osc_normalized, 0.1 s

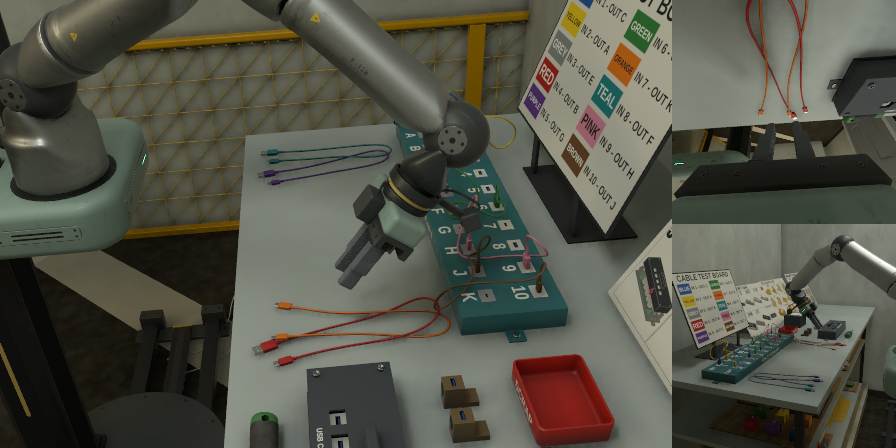R 472 -309 97, -60 -3 -80, 4 -100 1, 24. Camera 432 -1041 656, 3 83 -55, 100 -7 -5

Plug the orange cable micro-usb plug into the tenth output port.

[-0.071, -0.016, -0.085, -0.002, 0.091, 0.038, 0.56]
